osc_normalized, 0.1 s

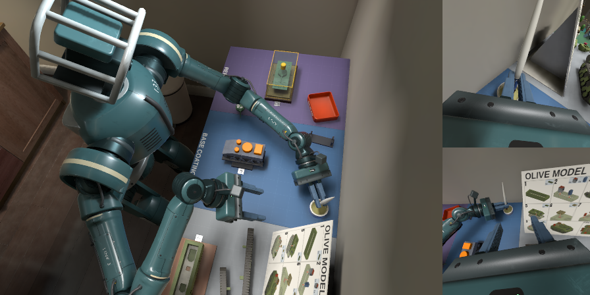R 458 -172 1070, 74 19 -64, 24 -97 -1, 60. L 639 -61 877, 46 -81 -37, -87 -50 0, 10. Base. Camera 499 -440 1849, -20 46 -87, 97 24 -9

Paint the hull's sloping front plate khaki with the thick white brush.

[0.000, 0.000, 0.000, 0.000, 0.000, 0.000, -0.10, 0.009, -0.007, -0.047, 0.000, 0.000, 0.000, 1.00, 0.000, 0.000, 0.000]
